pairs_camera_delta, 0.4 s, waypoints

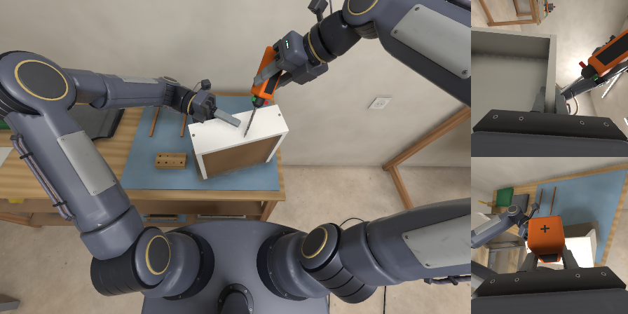R 74 -175 473, -59 21 78, 80 4 60, 42. L -1 -91 562, 89 44 -11, 7 -36 -93, 15. Base. Head 0 60. Camera 746, 0 -50 -87

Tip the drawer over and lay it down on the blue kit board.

R: position x=+59 y=-2 z=+23 rotation rx=-12.2 ry=+3.8 rz=+11.8 grip=-10 | L: position x=+4 y=-26 z=+2 rotation rx=+7.6 ry=-10.1 rz=-11.7 grip=-14 | base forward=+0 left=+0 turn_left=+0.0
